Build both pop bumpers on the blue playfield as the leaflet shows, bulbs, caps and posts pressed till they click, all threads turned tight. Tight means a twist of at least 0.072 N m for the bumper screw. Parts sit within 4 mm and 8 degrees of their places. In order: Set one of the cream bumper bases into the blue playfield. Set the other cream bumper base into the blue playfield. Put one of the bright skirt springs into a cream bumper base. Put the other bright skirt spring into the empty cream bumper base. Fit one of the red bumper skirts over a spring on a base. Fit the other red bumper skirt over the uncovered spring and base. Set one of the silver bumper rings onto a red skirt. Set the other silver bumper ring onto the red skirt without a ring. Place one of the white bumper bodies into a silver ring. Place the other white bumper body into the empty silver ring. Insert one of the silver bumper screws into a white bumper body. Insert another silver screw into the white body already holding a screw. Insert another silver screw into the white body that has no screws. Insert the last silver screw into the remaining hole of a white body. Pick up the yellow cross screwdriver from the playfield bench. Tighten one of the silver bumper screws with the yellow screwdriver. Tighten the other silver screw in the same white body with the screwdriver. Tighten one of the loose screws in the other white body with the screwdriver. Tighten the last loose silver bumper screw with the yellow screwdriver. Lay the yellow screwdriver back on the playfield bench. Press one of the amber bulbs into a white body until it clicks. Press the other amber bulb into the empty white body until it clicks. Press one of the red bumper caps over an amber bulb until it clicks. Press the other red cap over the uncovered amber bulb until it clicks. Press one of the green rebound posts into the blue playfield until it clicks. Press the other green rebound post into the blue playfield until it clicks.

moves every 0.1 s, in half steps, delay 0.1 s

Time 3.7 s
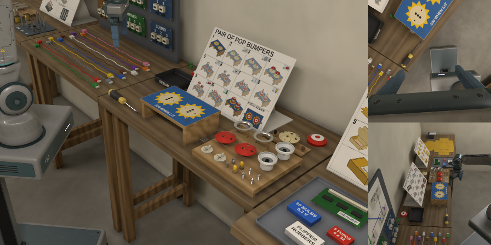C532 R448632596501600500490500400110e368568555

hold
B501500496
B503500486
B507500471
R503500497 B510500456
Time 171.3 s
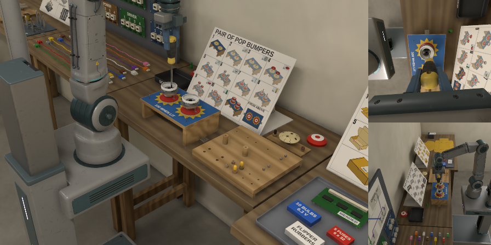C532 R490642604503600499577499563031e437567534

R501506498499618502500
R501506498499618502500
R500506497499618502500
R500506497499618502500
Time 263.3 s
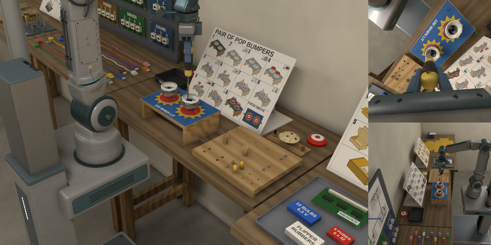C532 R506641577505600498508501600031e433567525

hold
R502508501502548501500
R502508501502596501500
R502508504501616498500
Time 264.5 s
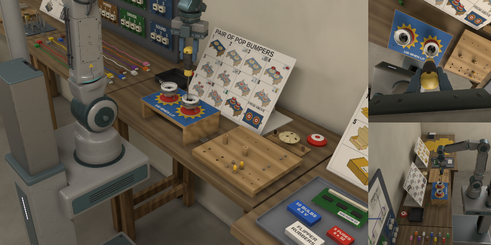C532 R506641577498600498589501454031e435567529

R500508500500618500500
R500508500500620500500
R500508500500620500500
R500508500499618502500
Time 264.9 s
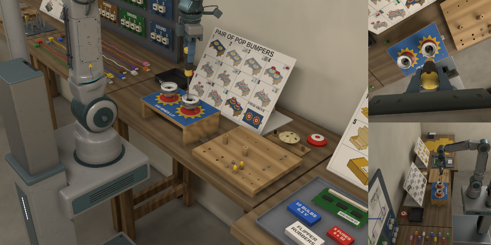C532 R506641577497600501522502402031e434567529

R500508500499618502500
R499508502499618502500
R499508502499618502500
R499508502502618501500
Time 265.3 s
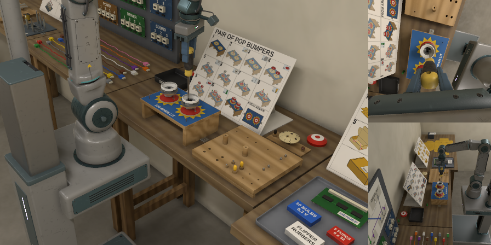C532 R506641577499600504439503420031e433567528

R500508500502618501500
R499508502502618501500
R499508502500610503500
R499502502502570501500
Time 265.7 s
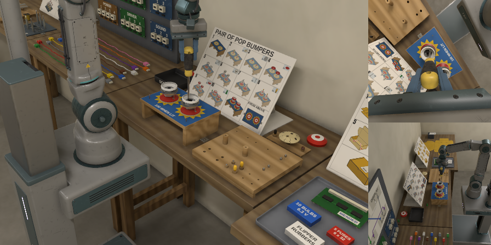C532 R506641577503600504400503494031e431567528

R499498502502518501500
R500496500502458501500
R500496500499410502500
R500498500499390502500
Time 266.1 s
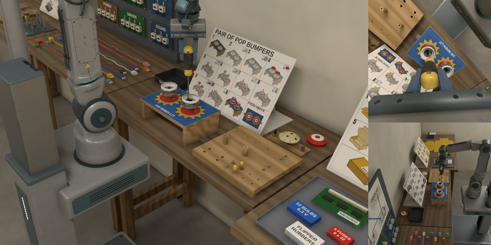C532 R505641577502600505401502490031e430567528

R500500500500386500500
R500500497500384500500
R500498497500384500500
R500498500500384500500
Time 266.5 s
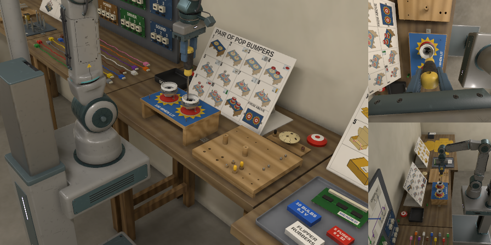C532 R505641577498600504443502418031e432567528

R500500500500384500500
R501500498500384500500
R501500498498384499500
R501500498498386499500
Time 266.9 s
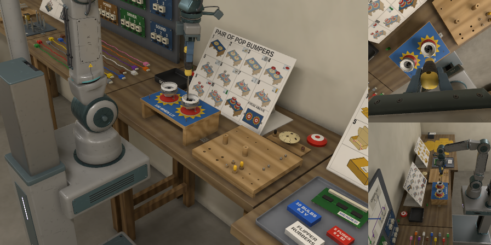C532 R506641577497600501526501403031e434567529

R500500500500386500500
R502500501500384500500
R502500501500384500500
R500498500500384500500
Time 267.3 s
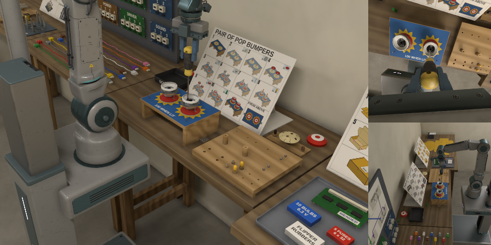C532 R506641577498600497590500457031e435567529

R500498500500384500500
R500500500500384500500
R500500500500386500500
R500500500500386500500
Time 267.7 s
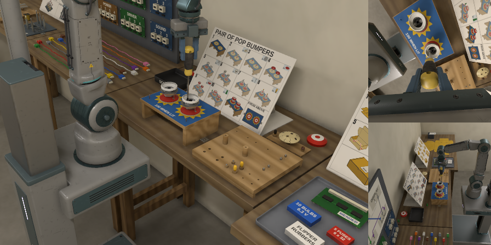C532 R506641577501600496591500542031e434567528

R500500500500384500500
R502500501500384500500
R502500501501392498500
R500506500501432498500
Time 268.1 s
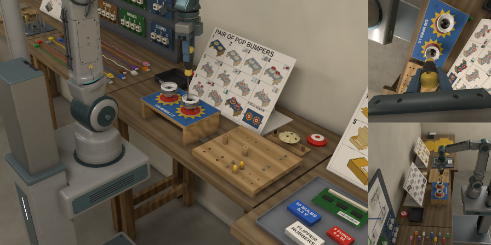C532 R506641577504600498528501596031e434567526

R498510499
hold
R502504501500500500500
hold
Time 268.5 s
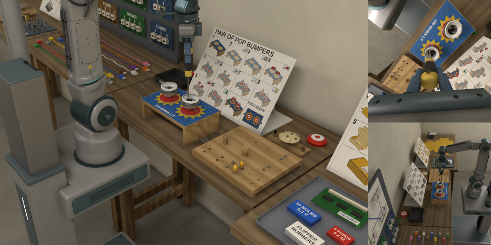C532 R506642577505600499508501600031e433567525

R500504500
R500504500500508500500
R500504500500548500500
R500502500500592500500
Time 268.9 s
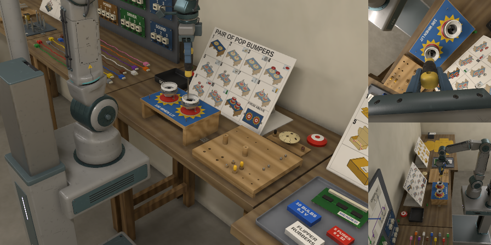C532 R506642577505600499514500599031e433567525

R500502500500614500500
R500502500500618500500
R500502500502618501500
R498502499503616500500
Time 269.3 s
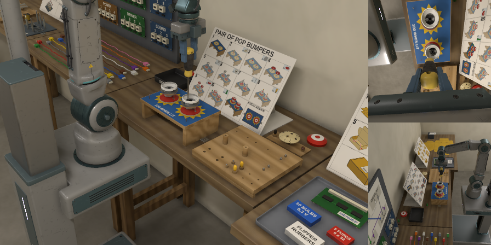C532 R506642577503600496582500557031e434567527

R498502499500616500500
R499502502500618500500
R500502500502618501500
R500502500502616501500
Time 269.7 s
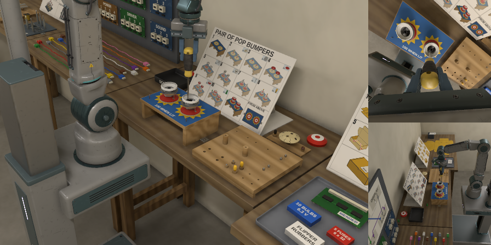C532 R506642577500600496599500484031e435567528

R499502502500616500500
R499502502500616500500
R499502502502616501500
R500502500502614501500
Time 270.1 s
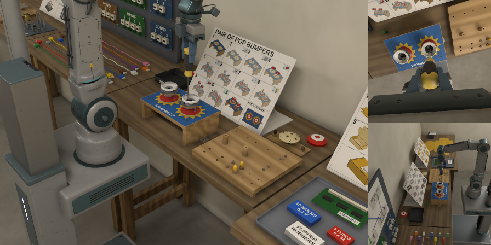C532 R505642577497600499541500409031e435567529

R499502502500614500500
R499500502501616498500
R499500502501616498500
R502500501502616501500
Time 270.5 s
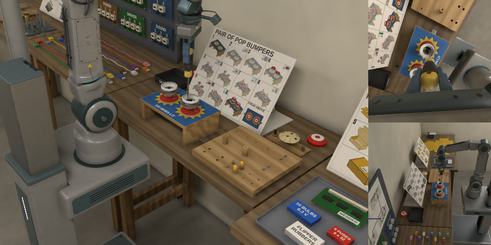C532 R505642577498600502457502410031e433567528

R502500501502616501500
R500500500502616501500
R500500500503614500500
R499500502500608500500
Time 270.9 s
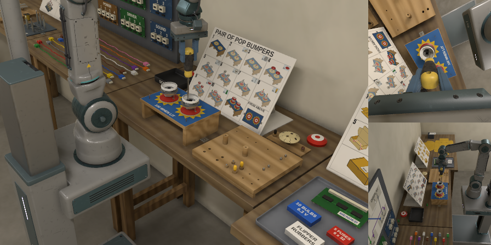C532 R506642577501600504403502474031e432567528

R499494502500568500500
R500490500
R500500500500488500500
hold
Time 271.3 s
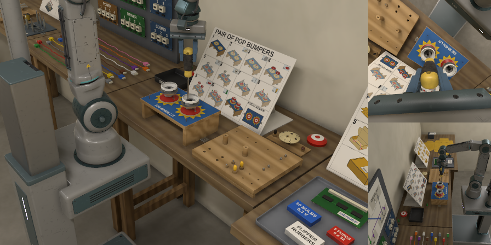C532 R506642577503600504401502512031e430567528

R500500500
hold
hold
R501496498502500501505
R501490498
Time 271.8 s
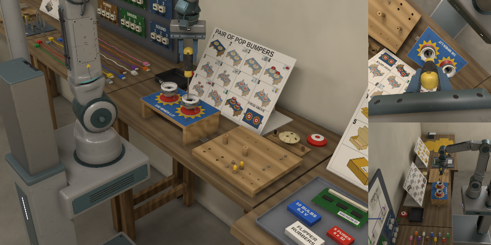C532 R505642577503600504400502507031e431567528

R501486498
R498482499
R497474500500498500500
R495466503500492500500
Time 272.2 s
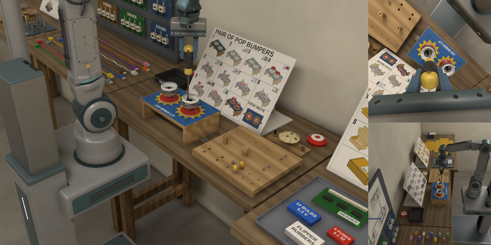C532 R506639577502600504400502507031e430567528

R483474511497466500500
R468486523494440500500
R459496530492424501500
R454500532492416501500
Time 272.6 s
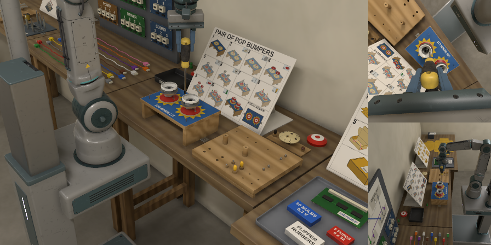C532 R502634580501600503402502483031e429567527

R452500533490414502500
R452498533490414502500
R454498532493414502500
R454500532492414504500
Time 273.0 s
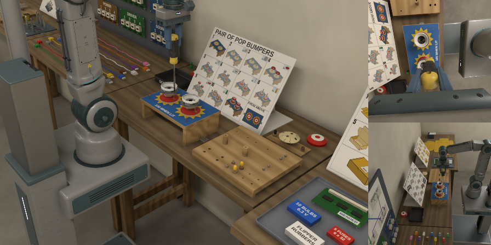C532 R491634587501600496432498427031e429567527

R453500531490414505500
R453500534489414507500
R453498534488414508500
R453498534487414510500
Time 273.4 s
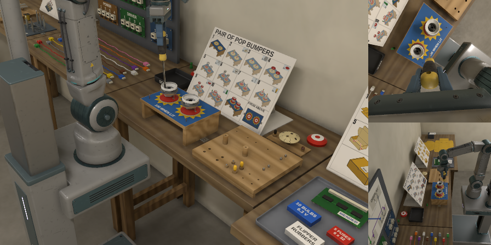C532 R481634594503599490490490401031e430567527

R454498532485416511500
R456500531483416511500
R456498531478416513500
R456498531476416513500
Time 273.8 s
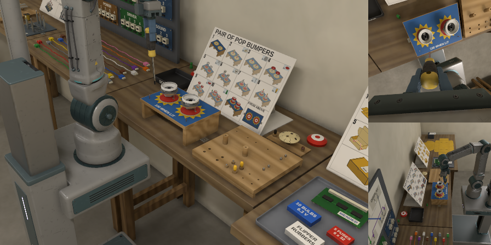C532 R472634600505598482546482413031e433567532

R454498532476418513500
R456498531474420515500
R457500529473420516500
R459504530473420516500
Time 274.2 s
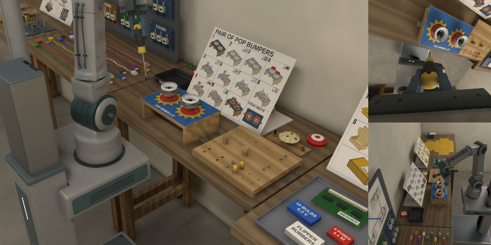C532 R461633608512594467592477469031e437568541

R457510532473420516500
R459522533471420515500
R463540532476424513500
R467558527477434512500
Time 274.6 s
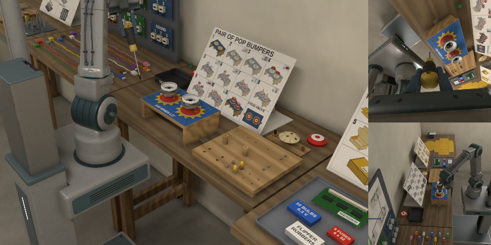C532 R451636615524588459594489532031e440570552

R477572518485456508500
R490582512492476506500
R497584503497490503500
R500584500
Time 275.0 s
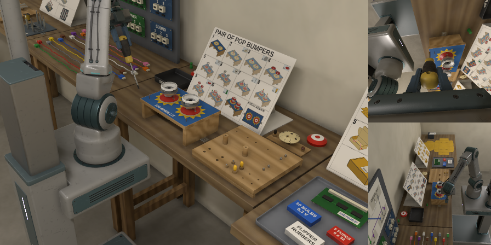C532 R446651620533585459577501563031e442573561

R500584500
R500582500500500500500
R500566500
R499548502
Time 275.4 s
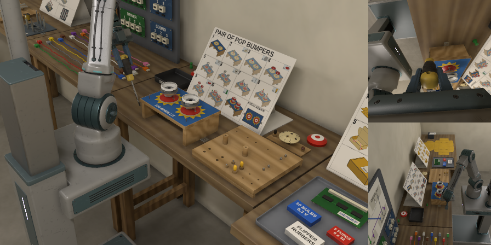C532 R446670620534585459576501564031e444576569

R490536512506500505500
R479532524511500509500
R470538535515500513500
R464550543520500517505
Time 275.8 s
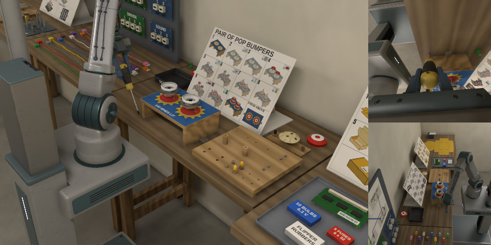C532 R444679622531587462577501564032e445579574

R465554541523500519500
R466556540523500519500
R470560535523500519500
R473562532523500519500
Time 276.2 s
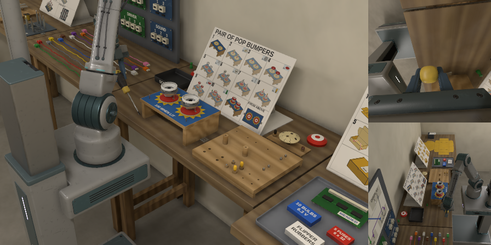C532 R436690631520595475576501565032e446582578

R478558526523500517500
R482552521520500514500
R486548517517500514500
R490544512515500513500
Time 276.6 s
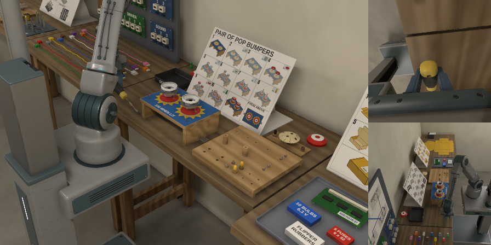C532 R431703637509599490576500565032e449585582

R494538510514500512500
R494532508511498509500
R496518505506500505500
R499506502503500503500
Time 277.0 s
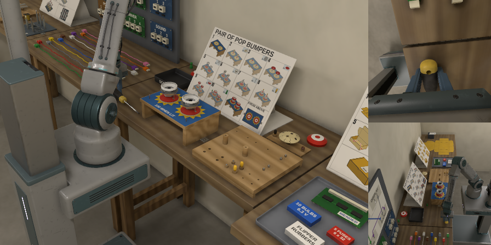C532 R429711640501600499576500565032e451587585

hold
hold
R500500500502500501510
hold
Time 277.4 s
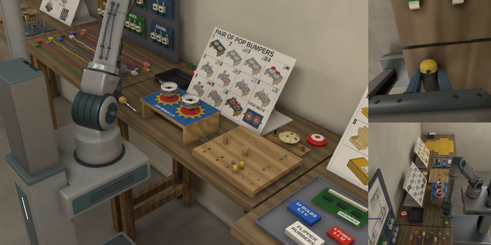C532 R429712640500600499576500565031e451587585

hold
hold
R500490500
R500470500
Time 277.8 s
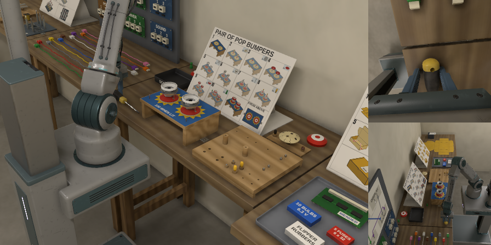C532 R429712640500600500576500565041e451587585

R503442497
R505414491500502500500
R515404479500506500500
R529410459500512500500
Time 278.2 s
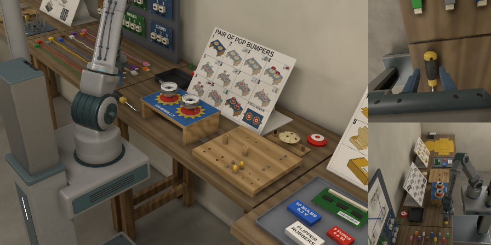C532 R430697639500600500577500564041e451582577

R546432439500520500500
R558458426500526500500
R565480416499528502479
R568494413497528500500
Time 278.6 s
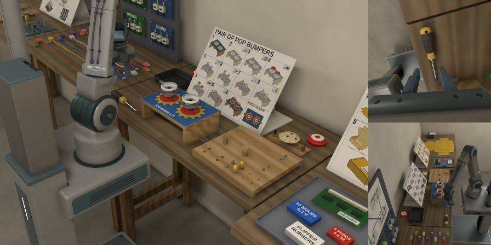C532 R441684625500600501586500551041e447572557

R568500413498528499500
R568500413500528500500
R568500413500528500500
R568500413500530500500
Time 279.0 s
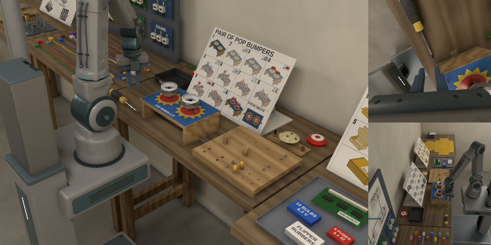C532 R456684606500600500595500532020e440568542

R569500415498530499500
R569500415498528499500
R570500417499528502500
R571500419500528500500
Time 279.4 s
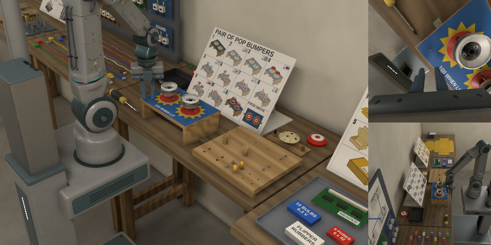C532 R471684587500600500600500510020e433567533

R574500418498528499500
R575500420498528499500
R577500421498528499500
R579500422498528499500
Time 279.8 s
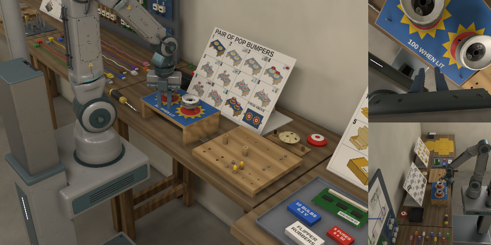C532 R487684569500600501599500488020e432567531

R580500424498528499500
R583500423498530499500
R584500425498530499500
R583500426497528500500
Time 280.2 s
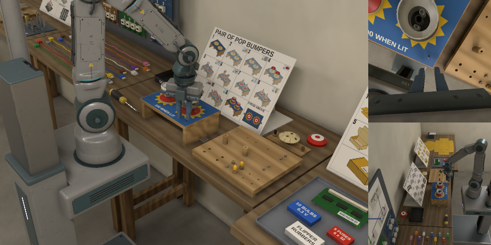C532 R505684552500600500594500467020e439567531

R585500427497528500500
R587500427498528499500
R585500427500528497500
R583500426498528499500e566516487
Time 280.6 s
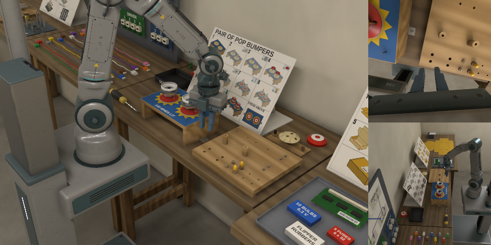C532 R523684536500600500585500447020e453569532

R583500426498528499500
R583502426500528500500
R575516435500526500500
R561540449498520499500
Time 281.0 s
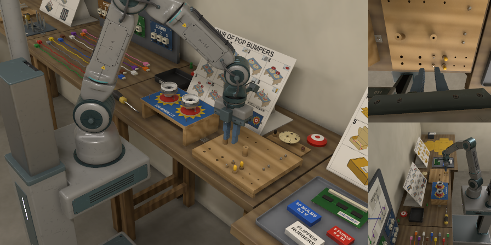C532 R539684521500600500574500433020e468573529

R540554465498514499500
R519550484
R504534495
R500516500
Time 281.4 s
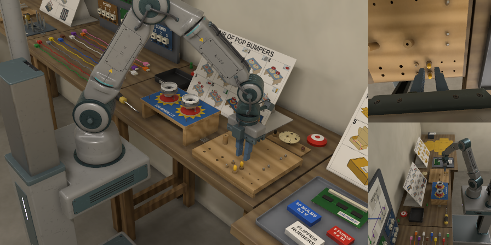C532 R548695513500600499566500425020e481580527

hold
hold
hold
R500510503
R500520503
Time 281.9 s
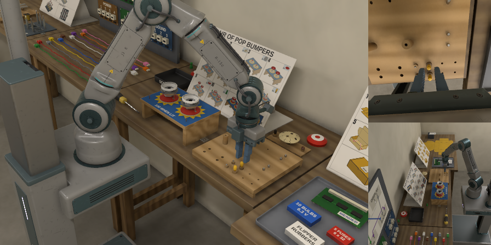C532 R548696513500600499566499425020e482580527

R500524503
R500522500501500498500
R500514500
hold
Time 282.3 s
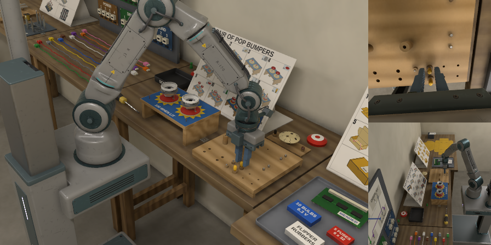C532 R548701514501600499566499425020e484582527

hold
R500498500500500500480
hold
R500500500
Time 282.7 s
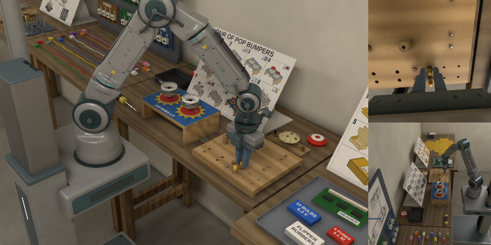C532 R548702514501600500566499425009e485582526

hold
R500498500
R500484500
R499466502
R496440505
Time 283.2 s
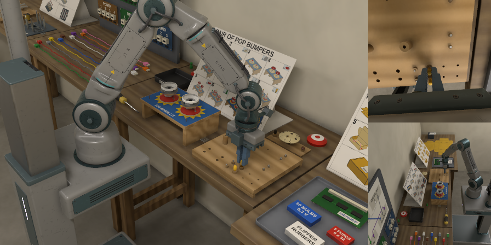C532 R548699514501600500566499425009e484581526

R494420510
R483410523
R472412536
R462426554
